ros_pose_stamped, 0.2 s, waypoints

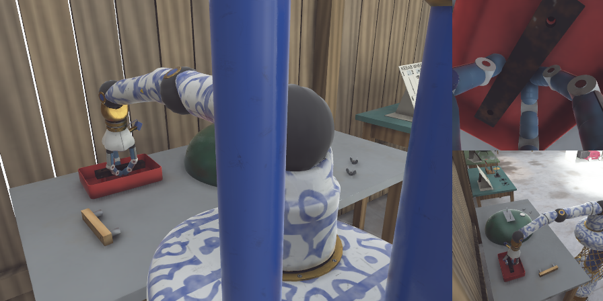R 767 13 40, 21 -3 -98, -98 2 -21, 19, tips 0 -32 146, 6 7 146, -8 7 145. Base. Camera -257 302 481, 78 -51 -36, -56 -83 -3
pose: {position: {x: 0.7666, y: 0.0132, z: 0.0395}, orientation: {x: -0.694, y: 0.712, z: -0.083, w: 0.065}}
gripper: {position: 0.0185}
thumb: {thumb_x: 0.0000, thumb_y: -0.0321, thumb_z: 0.1465}
index: {index_x: 0.0062, index_y: 0.0070, index_z: 0.1457}
middle: {middle_x: -0.0079, middle_y: 0.0068, middle_z: 0.1451}
base: {forward: 0.0000, left: 0.0000, turn_left: 0.000}

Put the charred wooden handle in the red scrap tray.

pose: {position: {x: 0.7665, y: 0.0133, z: 0.0400}, orientation: {x: -0.695, y: 0.712, z: -0.082, w: 0.064}}
gripper: {position: 0.0598}
thumb: {thumb_x: 0.0000, thumb_y: -0.0386, thumb_z: 0.1465}
index: {index_x: 0.0351, index_y: 0.0198, index_z: 0.1460}
middle: {middle_x: -0.0348, middle_y: 0.0201, middle_z: 0.1464}
base: {forward: 0.0000, left: 0.0001, turn_left: 0.000}
